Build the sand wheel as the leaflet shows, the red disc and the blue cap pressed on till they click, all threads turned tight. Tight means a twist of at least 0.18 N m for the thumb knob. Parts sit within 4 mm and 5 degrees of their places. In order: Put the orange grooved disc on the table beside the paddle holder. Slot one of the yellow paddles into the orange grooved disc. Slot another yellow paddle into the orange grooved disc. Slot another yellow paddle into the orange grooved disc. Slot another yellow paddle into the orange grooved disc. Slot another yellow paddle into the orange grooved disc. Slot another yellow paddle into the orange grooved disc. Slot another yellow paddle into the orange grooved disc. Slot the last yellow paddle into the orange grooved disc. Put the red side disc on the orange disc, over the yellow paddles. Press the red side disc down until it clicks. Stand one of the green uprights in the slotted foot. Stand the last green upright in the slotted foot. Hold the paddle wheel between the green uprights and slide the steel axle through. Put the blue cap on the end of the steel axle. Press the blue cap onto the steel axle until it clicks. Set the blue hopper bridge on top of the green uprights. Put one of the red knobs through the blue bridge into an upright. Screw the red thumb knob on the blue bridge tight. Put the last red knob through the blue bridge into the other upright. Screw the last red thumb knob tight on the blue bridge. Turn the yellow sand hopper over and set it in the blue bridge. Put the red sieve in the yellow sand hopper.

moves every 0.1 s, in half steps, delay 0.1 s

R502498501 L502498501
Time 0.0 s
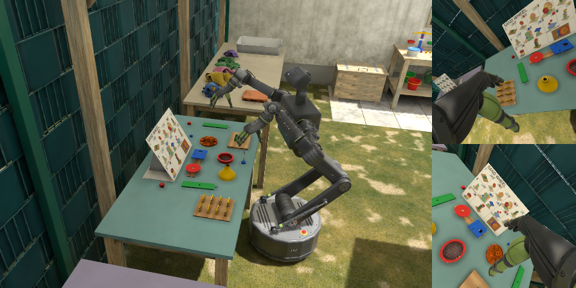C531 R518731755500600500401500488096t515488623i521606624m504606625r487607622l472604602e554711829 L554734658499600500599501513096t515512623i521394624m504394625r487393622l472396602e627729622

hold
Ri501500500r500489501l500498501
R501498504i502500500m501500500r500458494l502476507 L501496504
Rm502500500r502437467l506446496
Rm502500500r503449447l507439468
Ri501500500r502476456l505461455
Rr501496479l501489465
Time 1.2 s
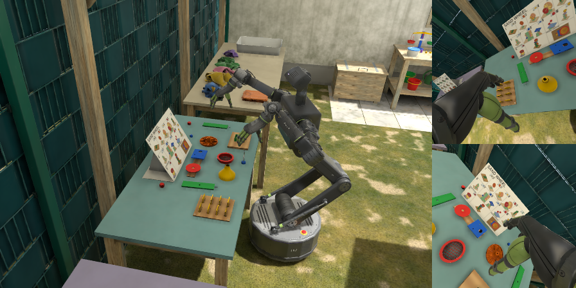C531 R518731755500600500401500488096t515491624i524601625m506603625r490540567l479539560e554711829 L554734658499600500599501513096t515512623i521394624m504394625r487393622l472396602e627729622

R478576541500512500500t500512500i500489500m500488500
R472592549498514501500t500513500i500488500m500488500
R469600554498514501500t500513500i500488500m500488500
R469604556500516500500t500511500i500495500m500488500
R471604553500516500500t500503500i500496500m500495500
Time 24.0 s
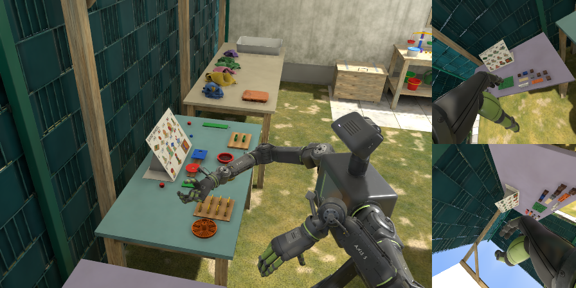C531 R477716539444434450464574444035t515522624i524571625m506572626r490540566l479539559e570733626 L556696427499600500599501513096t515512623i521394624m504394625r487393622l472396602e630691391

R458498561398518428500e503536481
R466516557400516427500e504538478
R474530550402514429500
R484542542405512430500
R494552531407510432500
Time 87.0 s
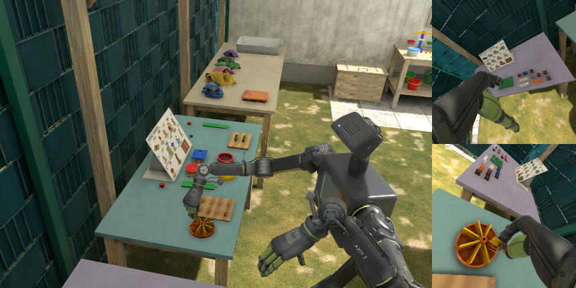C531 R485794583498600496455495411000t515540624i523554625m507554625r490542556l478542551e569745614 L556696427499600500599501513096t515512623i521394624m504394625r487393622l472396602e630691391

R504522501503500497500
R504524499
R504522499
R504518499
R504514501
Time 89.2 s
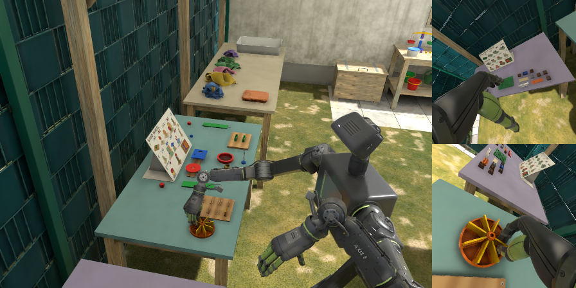C531 R486803583500600498455498411010t515534624i523559625m507560625r490542556l478541551e568747611 L556696427499600500599500513096t515512623i521394624m504394625r487393622l472396602e630691391

R515452510500516500500r500500504l500499504
R530458519500530500500r500500504
R545470527500542500500l500500502
R554484531500550500500r500500502
R558492532500556500500r500500502l501500502
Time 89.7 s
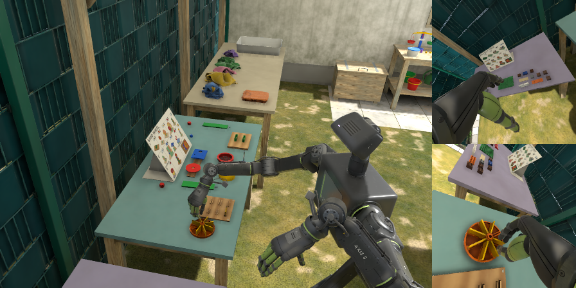C531 R492794586499600499437499422012t515533624i523560625m506560625r490541564l478539557e579749623 L556696427499600500599500513096t515512623i521394624m504394625r487393622l472396602e630691391

R560494531500558500500
R558492532500560500500r500499501
R558494532499560498500l500500501
R560494531499558498500e563504525
R560494531500558500500
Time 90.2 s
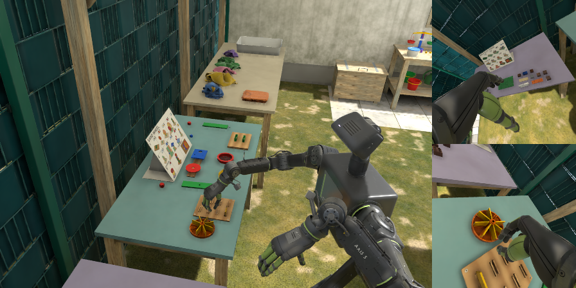C531 R508792595499600499406499466012t515533624i523560625m506560625r490541566l479539559e600749637 L556696427499600500599501513096t515512623i521394624m504394625r487393622l472396602e630691391

R558498532500558500500
R549508528499552498500
R541518522499542498500
R527524516499526498500
R515524508500512500500
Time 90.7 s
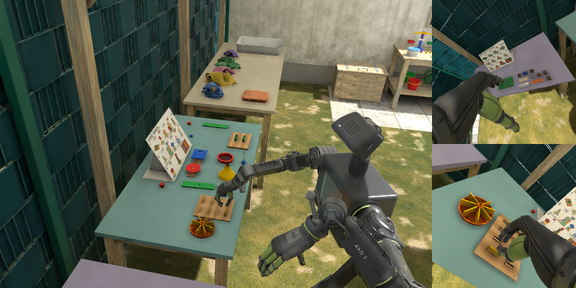C531 R522794603499600499401499514012t515533624i523560625m506560625r490540566l478539560e613752639 L556696427499600500599501513096t515512623i521394624m504394625r487393622l472396602e629691391

R507516502
R502506499
hold
hold
R502508501
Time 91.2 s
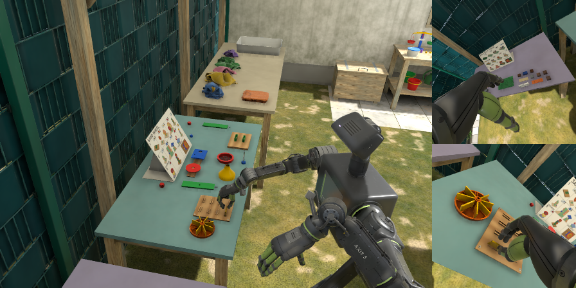C531 R524797604499600499402499520012t515533624i523560625m506560625r490540566l478539560e615754638 L556696427499600500599501513096t515512623i521394624m504394625r487393622l472396602e629691391

R502520501500502500500t500505500i500496500m500496500
R502526499
R502524499i500495500m500496500
R502514501t500504500i500495500m500496500
R502504499t500504500i500495500m500496500
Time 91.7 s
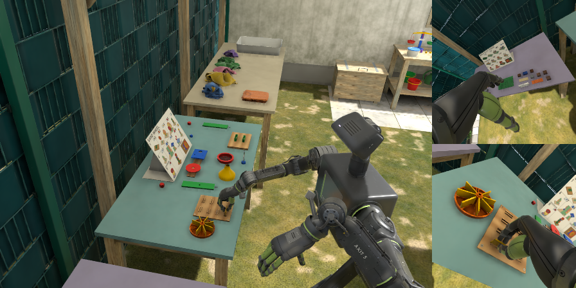C531 R524803604499600499402499520004t515538624i523557625m506557625r490540566l478539560e616756636 L556696427499600500599501513096t515512623i521394624m504394625r487393622l472396602e629691391

Rt500499500i500499500m500495500
Rt501504498i500498499m500499499
Rt502512496i499496498m499497498r500500498l501500498
Rt502519493i498493497m499495497r500500497
R501498502i498492497m499494497l501500497
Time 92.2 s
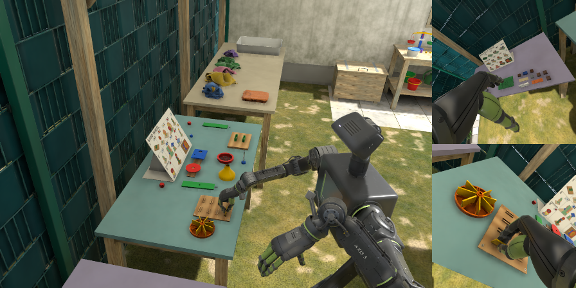C531 R524803604499600499402499520001t515539624i524554625m506554625r490540565l478539559e616756636 L556696427499600500599501513096t515512623i521394624m504394625r487393622l472396602e629691391

R501490502m500493496r500500497
R500478500i499491497r500500497l501500498
R497460497500502500500l501500498
R490446494500508500500r500500497l500500498
R474448482500520500500
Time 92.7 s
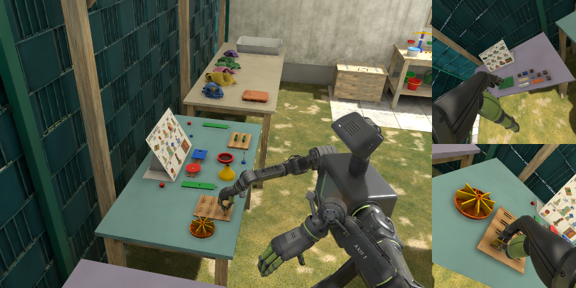C531 R523799604499600499402499521000t515540624i524554625m507555625r490540561l479539555e615755637 L556696427499600500599501513096t515512623i521394624m504394625r487393622l472396602e629691391

R461462469502534499500r500501497l500500498
R444480459502546501500
R433494450501552502500r500501498l500501498
R430500446501556502500
R430502446502556501500
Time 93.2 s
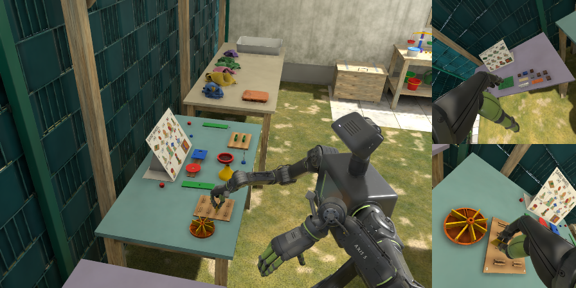C531 R511791595499600500415499552000t515540624i524553625m507555625r490541558l479540553e597764621 L556696427499600500599501513096t515512623i521394624m504394625r487393622l472396602e629691391

R430502446502556501500r500501499l500501499
R432502448502556501500
R438502453503552503500
R444504459503546503500r499501499
R459506472501532502500
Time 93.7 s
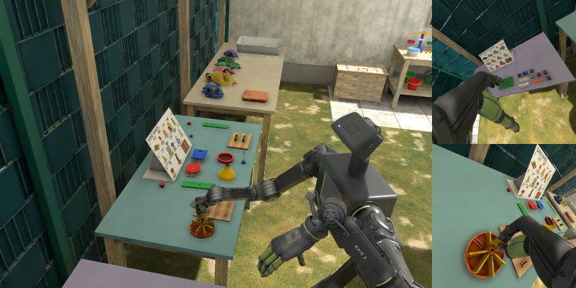C531 R491792581498600502453497588000t515540624i524553625m507555625r490542556l478541551e573762590 L556696427499600500599501513096t515512623i521394624m504394625r487393622l472396602e630691391

R477508483501520502500
R493506496
R500500500500502500500
hold
hold
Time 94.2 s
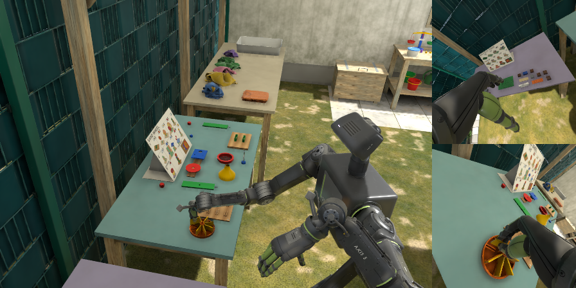C531 R485793576498600503469496595000t515540624i524553625m507555625r489542556l478541551e565755579 L556696427499600500599501513096t515512623i521394624m504394625r487393622l472396602e630691391

hold
hold
hold
R503500505
hold
R501498504
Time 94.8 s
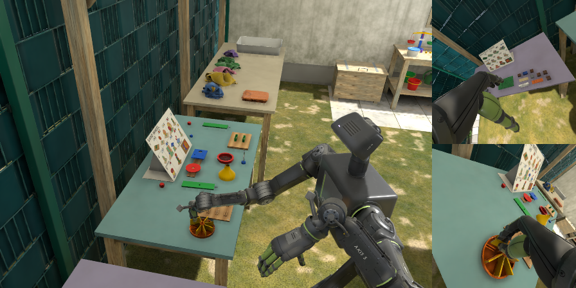C531 R485794576498600503469496595000t515540624i524553625m507555625r489542556l478541551e565755579 L556696427499600500599501513096t515512623i521394624m504394625r487393622l472396602e630691391

hold
Rt503516494i497491496r500501500
R502500501
R502504501499504502500
R504512501499506504500
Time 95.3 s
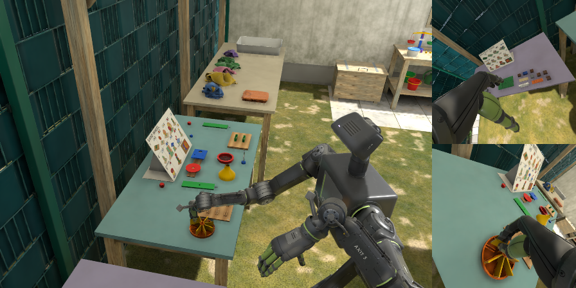C531 R485794576498600503469496595000t515540624i524553625m507554625r490543556l478541551e565755579 L556696427499600500599501513096t515512623i521394624m504394625r487393622l472396602e630691391

R505520503499506504500
R505524503499506504500
R505524503499504502500
R505522503
R503516503
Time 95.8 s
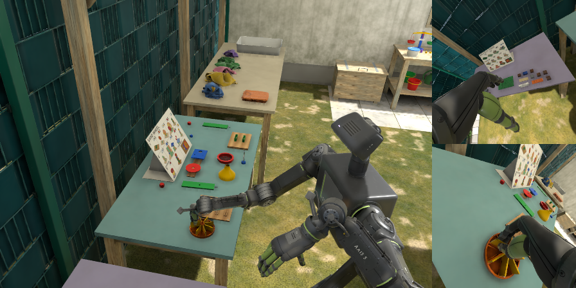C531 R485799576495600502474496597000t515540624i523553625m507554625r490543556l478541551e567757578 L556696427499600500599501513096t515512623i521394624m504394625r487393622l472396602e630691391

R503514503
R502512501
R502510501
R502508501
hold
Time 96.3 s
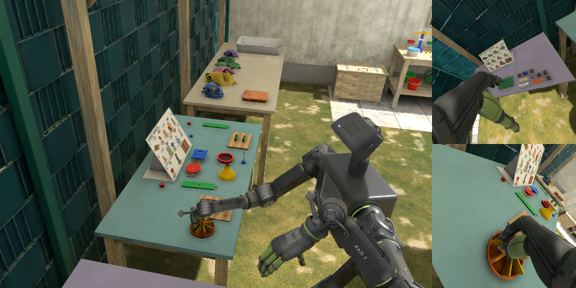C531 R485803576495600502474496597000t515540624i523553625m507554625r490543556l478541551e567758578 L556696427499600500599501513096t515512623i521394624m504394625r487393622l472396602e630691391

hold
hold
Rt501508497i499496498m499496498
R501498502t499500500i500499500m500499500
Rt500498500i500502500m500502500
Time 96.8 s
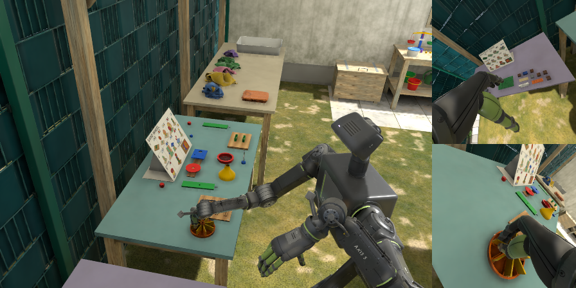C531 R486804576495600502474496597000t515539624i523554625m506554625r490543556l478541551e568758578 L556696427499600500599501513096t515512623i521394624m504394625r487393622l472396602e630691391

Rt500496500i500504500m500505500
Rt501496500i500505500m500505500
R501496502
R501482502m501503500
R502466501e494492510
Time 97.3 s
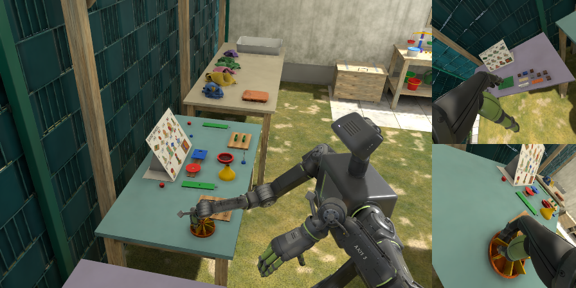C531 R485804576495600502474497597010t515534624i524559626m507559625r490543556l478541551e567758578 L556696427499600500599501513096t515512623i521394624m504394625r487393622l472396602e630691391

R503452503i500501500m500501500r500499502l501499502
R501446504r500498506l500499503
R501464502t500499500m499500501r500499504
R502486501r501497504l501499505
Rr500498504
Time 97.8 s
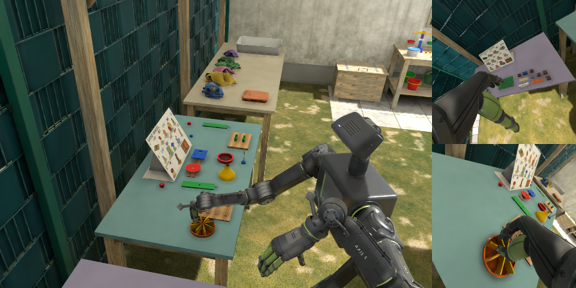C531 R485793576495600502474497597012t515534624i524560626m507561625r490541561l478540554e566756580 L556696427499600500599501513096t515512623i521394624m504394625r487393622l472396602e630691391

Rl501499504
Rr500500502
Rr500500502l500500502
Rr500501501
Rr500501501
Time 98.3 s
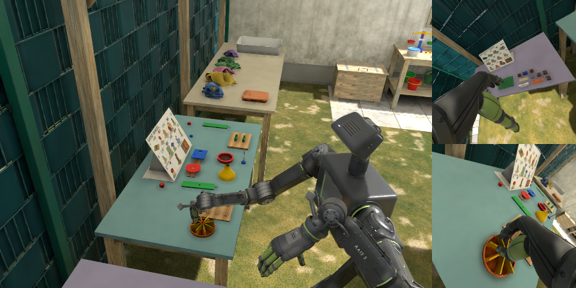C531 R486793576495600502474497597012t515533624i524560626m506561625r490539565l479539559e566756580 L556696427499600500599501513096t515512623i521394624m504394625r487393622l472396602e630691391

hold
hold
hold
hold
hold
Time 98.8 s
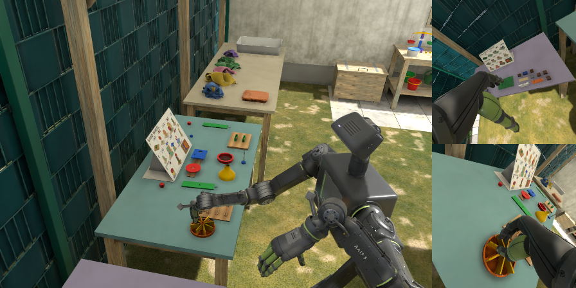C531 R486794576495600502474497597012t515533624i524560626m506561625r490540566l479539560e566756580 L556696427499600500599501513096t515512623i521394624m504394625r487393622l472396602e630691391

hold
hold
hold
hold
hold
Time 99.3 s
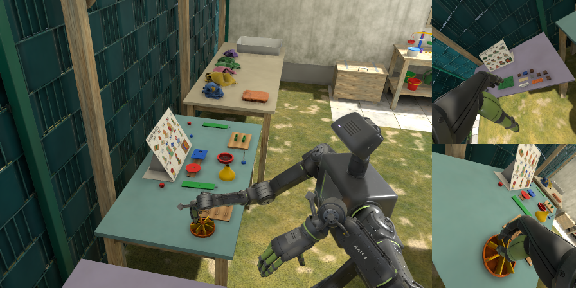C531 R486794576495600502474497597012t515533624i524560626m506561625r490540566l479539560e566756580 L556696427499600500599501513096t515512623i521394624m504394625r487393622l472396602e630691391

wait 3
Li501500500r500511501l500502501
Li502500500m501500500r500542494l502524507
Li502500500m502500500r502564467l506554496
Lr503551448l507561468
Ll504538454
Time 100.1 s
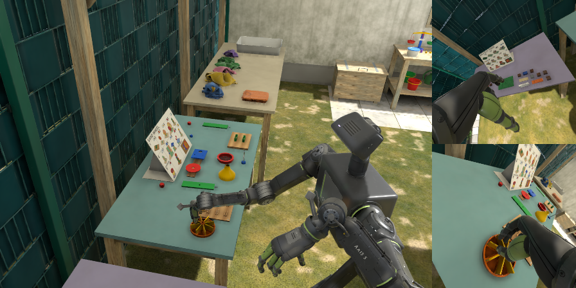C531 R486794576495600502474497597012t515533624i524560626m506561625r490540566l479539560e566756580 L556696427499600500599501513096t515512623i523395624m505394625r488450603l476437606e630691391

Lr501504479l502512463
Ll500500483
Lr500500495l501499494
R506490507501494502500
R512476513501486504500 Lr500500498
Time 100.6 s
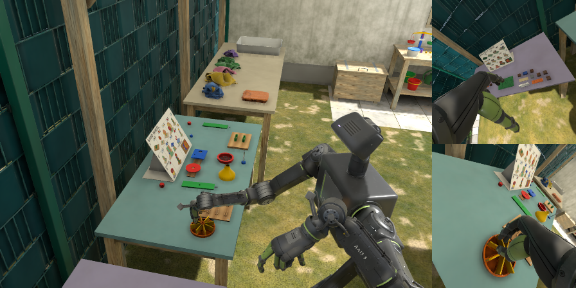C531 R486793576495600502474496596012t515533624i524560626m506561625r490540566l479539560e566756580 L556696427499600500599501513096t515512623i523394624m506394625r490461568l479461560e630691391

R523456525500474508500 Lr500499499
R535436538499462513500
R543422546500452515500
R546412548502446516500e554506608
R546410550502444516500e555492612
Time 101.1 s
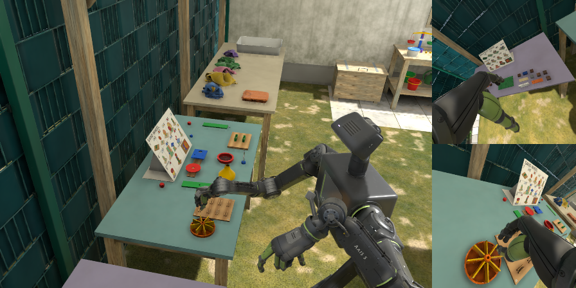C531 R493778585484599500444491582012t515533624i524560626m506561625r490540566l479539560e576762597 L556696427499600500599501513096t515512623i523394624m506394625r490460566l479460559e630691391

R546410550500444516500e558484607
R546410548500444516500e561474604
R546408550500444516500
R546408550500446516500
R546410550500446516500
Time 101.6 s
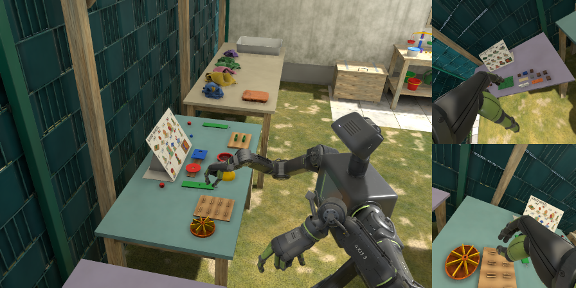C531 R506753598471595490412478543012t515533624i524560626m506561625r490540566l479539560e593757626 L556696427499600500599500513096t515512623i523394624m506394625r490460566l479460559e630691391

R546410550500444516500
R546410548500444516500e560466546
R543412546500446516500e540478526
R541416545500448515500e521482517
R535430536501456512500
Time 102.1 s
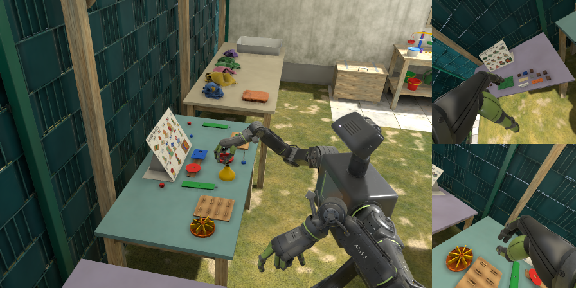C531 R517729610465590475407463495012t515533624i524560626m506561625r490540566l479539560e609746642 L556695427499600500599501513096t515512623i523394624m506394625r490460566l479460559e630691391

R525452524501470510500
R516472512500484506500
R507488504
R502496501500498500500
hold
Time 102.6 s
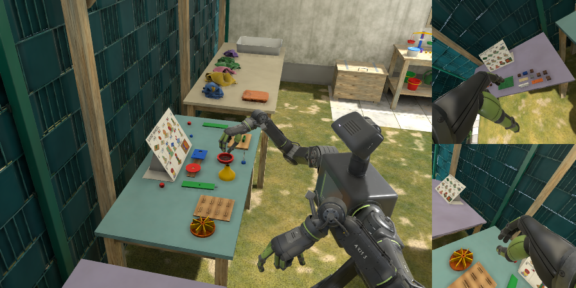C531 R522720615465588468413457477012t515533624i524560626m506561625r490540566l479539560e610744644 L556696427499600500599501513096t515512623i523394624m506394625r490460566l479460559e630691391

hold
B500499499
B501494497
R502498499 B503486495
B505479493
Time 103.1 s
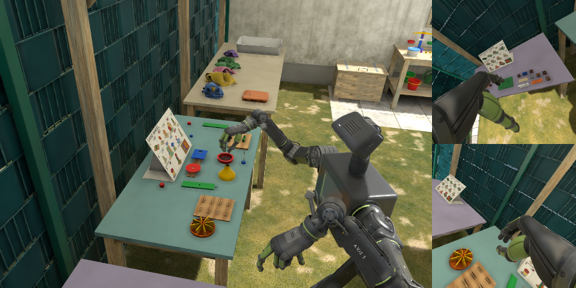C531 R522720616465588469413457477012t515533624i524560626m506561625r490540566l479539560e610744645 L555696428499600500599501513096t515512623i523394624m506394625r490460566l479460559e629691392

B506472490
B507466487
B507460485
B508455483
B509450481
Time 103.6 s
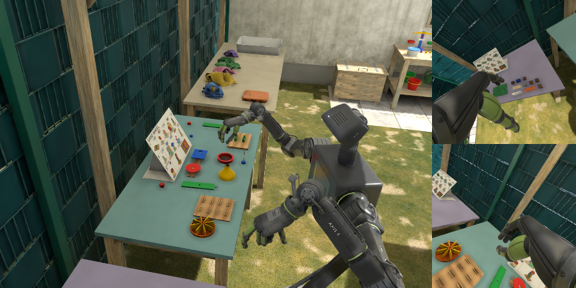C531 R521720640464588470411457481012t515533624i524560626m506561625r490540566l479539560e610744662 L545696451499600500600501508096t515512623i523394624m506394625r490460566l479460559e618691408

B510446480
B511443479
B511440477
B511437476
B512435476
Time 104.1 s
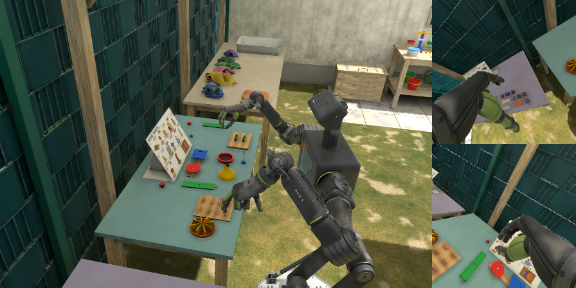C531 R521720680461588473410457489012t515533624i524560626m506561625r490540566l479539560e612744693 L530696489500600500600500500096t515512623i523394624m506394625r490460566l479460559e600691440

B512435476
B512435475
B512436475
B511437476
B511439478
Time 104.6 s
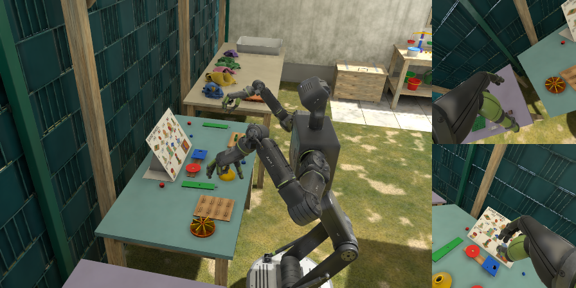C531 R526720725459588477410457497012t515533624i524560626m506561625r490540566l479539560e618744730 L517696535500600500600500491096t515512623i523394624m506394625r490460566l479460559e582691479

B511442479
B510446479
B509450481
B509455483
B508460485
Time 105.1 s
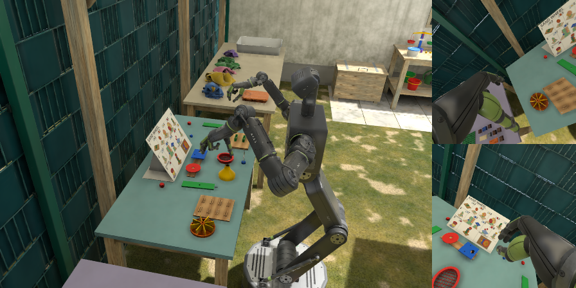C531 R534721763457588480410457504012t515533624i524560626m506561625r490540566l479539560e626744762 L510695574499600500599500483096t515512623i523394624m506394625r490460566l479460559e570691514

B506466487
B505473490
B504479492
B503485494
B502492497
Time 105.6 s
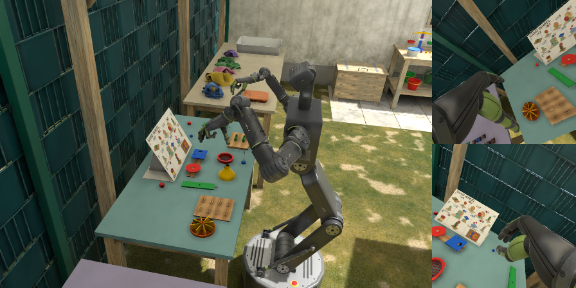C531 R539720783456588482410457508012t515533624i524560626m506561625r490540566l479539560e631744779 L507695595499600500598501479096t515512623i523394624m506394625r490460566l479460559e564691534

hold
hold
hold
hold
hold
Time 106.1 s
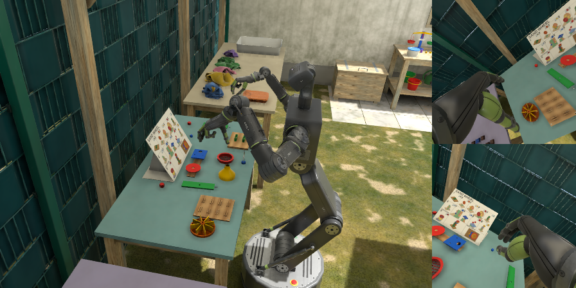C531 R539720784456588482410457508012t515533624i524560626m506561625r490540566l479539560e632744781 L507696595500600500598501479096t515512623i523394624m506394625r490460566l479460559e564691537

L500510515500502500500
L495526528500506500500
L487546545500510500500
L482560563500514500500
L479572576500516500500
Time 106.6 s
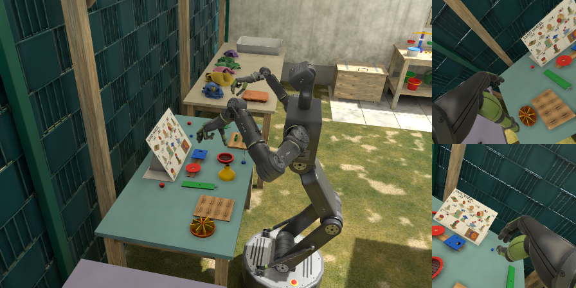C531 R539720784456588482410457508012t515533624i524560626m506561625r490540566l479539560e632744781 L505703604500600500596500473096t515512623i523394624m506394625r490460566l479460559e561691538

L478578580500518500500
L478578580502518501500
L478578580502518501500
L480578580501518502500e451510540
L478578580500518500500e449512543
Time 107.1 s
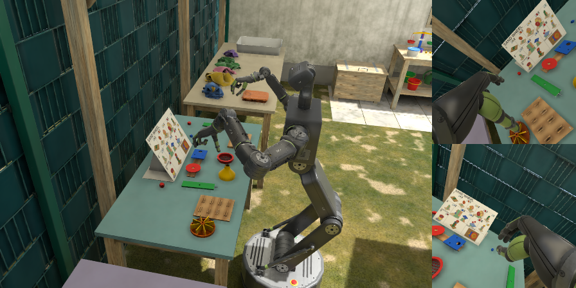C531 R539720784456588482410457508012t515533624i524560626m506561625r490540566l479539560e632744781 L498725626500600500590500457096t515512623i523394624m506394625r490460566l479460559e550694545

L478578580500518500500e447520549
L476580581501518502500e447524558
L476580581502518501500e450528561
L478578580502518501500e454532560
L478576580501516502500
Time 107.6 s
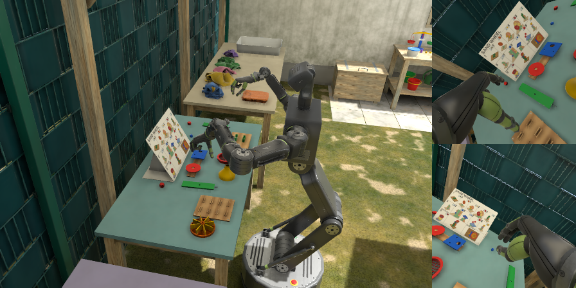C531 R539720784456588482410457508012t515533624i524560626m506561625r490540566l479539560e632744781 L491747649500600500581500442096t515512623i523394624m506394625r490460566l479460559e536700559

L476578579501516502500
L476578579502518501500
L476578579501518502500
L476578579501518502500
L474578580501518502500e480538586
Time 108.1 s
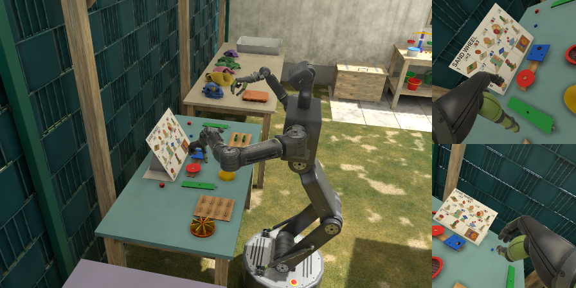C531 R539720784456588482410457508012t515533624i524560626m506561625r490540566l479539560e632744781 L485769672500600500570499429096t515512623i523394624m506394625r490460566l479460559e525710579

L474578580501516502500
L474576580502516501500
L475572575502516501500
L477566568501516502500
L482548550501512504500
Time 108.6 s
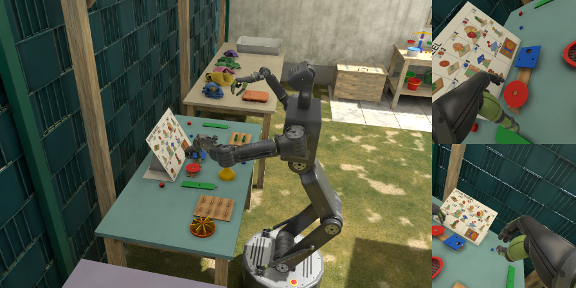C531 R539720784456588482410457508012t515533624i524560626m506561625r490540566l479539560e632744781 L479791694501600500558499418096t515512623i523394624m506394625r490460566l479460559e523722604

L488530532501506502500
L493512512501502502500
hold
hold
hold
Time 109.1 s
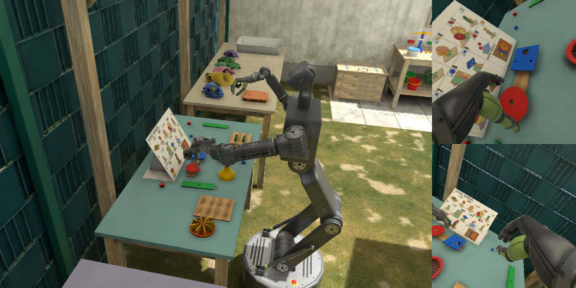C531 R539720784456588482410457508012t515533624i524560626m506561625r490540566l479539560e632744781 L476797700500600500554500416096t515512623i523394624m506394625r490460566l479460559e525728616

hold
hold
L501496498
L503494497
hold
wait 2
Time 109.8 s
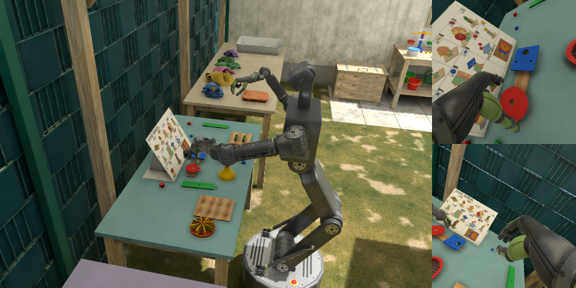C531 R539720784456588482410457508012t515533624i524560626m506561625r490540566l479539560e632744781 L476796700500600500554500416096t515512623i523394624m506394625r490460566l479460559e525728615

L499508496
L499520496
L499530496
L499534496
L499528496
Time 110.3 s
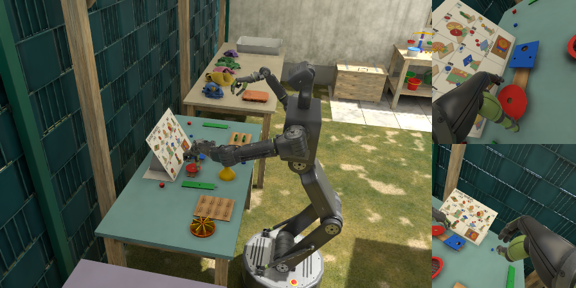C531 R539720784456588482410457508012t515533624i524560626m506561625r490540566l479539560e632744781 L476802700500600500554500416096t515512623i523394624m506394625r490460566l479460559e526730617

L501518498
L501508498
L501502498500502500500
hold
hold
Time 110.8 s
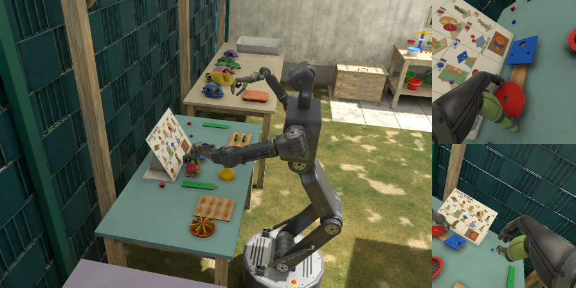C531 R539720784456588482410457508012t515533624i524560626m506561625r490540566l479539560e632744781 L475806700500600500553500415096t515512623i523394624m506394625r490460566l479460559e527733619

Lt500495501i501507501m500505500
Li501508501
Li500507501m500505500
Lt500493500i500505500m500505500
Li500505500m500505500
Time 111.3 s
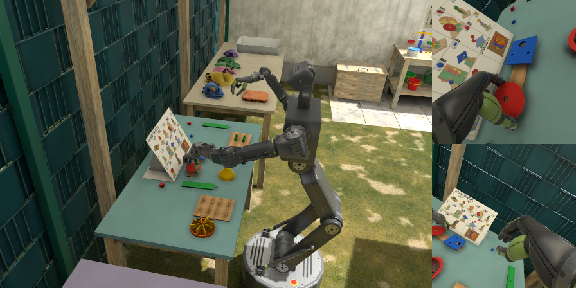C531 R539720784456588482410457508012t515533624i524560626m506561625r490540566l479539560e632744781 L475806700500600500553500415091t515507624i524403625m506399625r490460566l479460559e527733619

Lt500499500i500499500m500505500
Li500499500m500505500
Lt500498501i500502500m501500500
Lt500487501i500506500m500502500r500500499
Lt500479501i499509501m500505500r500500497l500500497
